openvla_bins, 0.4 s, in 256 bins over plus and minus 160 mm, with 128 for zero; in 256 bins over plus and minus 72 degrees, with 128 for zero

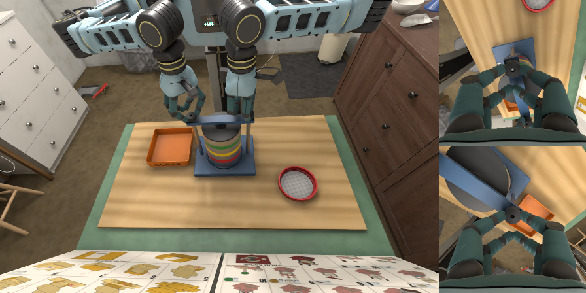R -89 -97 554, 10 58 81, -82 50 -26, 19, tips 19 -18 130, 19 17 131, -19 6 127, -19 -5 127. L 59 -92 534, 10 58 81, -27 80 -54, 19, tips 19 17 131, 19 -18 131, -19 -5 127, -19 5 127. Base. Camera 1404, -9 -58 -81

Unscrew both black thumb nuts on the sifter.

124 138 121 119 75 55 10 128 128 128 129 128 127 128 128 128 128 128 128 133 137 121 119 74 54 9 128 128 128 128 128 128 128 128 128 128 128 128 128 128 128
